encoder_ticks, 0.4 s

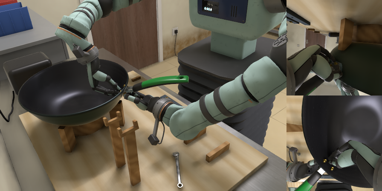R joints 74 38 -61 73 134 -103 132, 497 -48 1005, -51 72 -47, 30 -36 -88, 0, tips 11 38 103, 18 44 105, 4 44 105. L joints 78 38 -111 84 -104 -62 88, 486 -35 998, 53 -72 44, 59 69 42, 5, tips 16 -26 90, 15 -51 92, 5 -36 57. Torso joints 302. Base. Camera 831 484 1397, -52 -65 -56, -75 66 -7
2887,2483,1356,2884,3568,878,3549,0,11,38,103,18,44,105,4,44,105,2939,2484,780,3009,859,1345,3048,5,16,-26,90,15,-51,92,5,-36,57,302,0,0,2048

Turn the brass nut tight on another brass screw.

2886,2481,1354,2888,3565,881,3552,0,13,41,102,17,41,104,4,43,105,2878,2417,822,2839,845,1074,3605,6,15,-26,91,15,-52,92,5,-36,61,301,0,0,2048
